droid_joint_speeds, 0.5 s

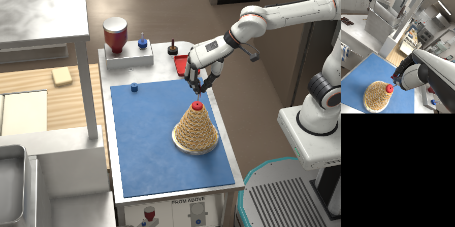R joints -5 -12 101 -24 57 -3, 594 44 1216, 11 -1 -99, 99 -7 11, 0, tips 21 57 176, 29 76 178, 6 73 178, -18 71 173, -39 73 155. Torso joints 472. Base. Camera 1013 1255 2384, -18 -68 -71, -97 24 1

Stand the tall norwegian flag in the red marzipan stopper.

[0.00, 0.00, 0.06, 0.01, -0.06, 0.03, 1.00, 0.000, 0.000, 0.000, 0.000, 0.000, 0.000, 0.000, 0.000, 0.000, 0.000, 0.000, 0.000, 0.000, 0.000, 0.000, 0.000, 0.000, 0.000, 0.000]
